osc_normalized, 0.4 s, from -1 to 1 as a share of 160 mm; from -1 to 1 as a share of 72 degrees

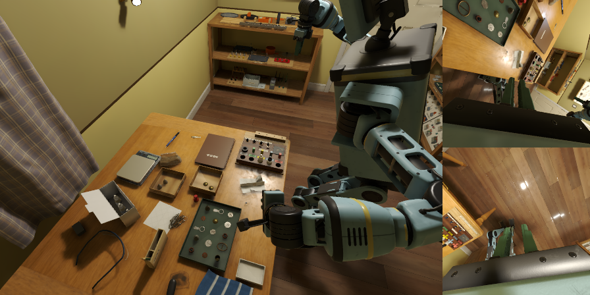R 437 -266 334, 0 0 -100, 1 -100 0, 23. L 172 571 234, 41 -53 -74, 44 -60 67, 9. Base. Camera 77 926 843, 40 -56 -72, -81 -58 0

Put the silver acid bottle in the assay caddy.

[0.000, 0.000, 0.000, 0.000, 0.000, 0.000, 0.58, 0.000, 0.000, 0.000, 0.000, 0.000, 0.000, 0.82, -0.073, 0.393, -0.061]
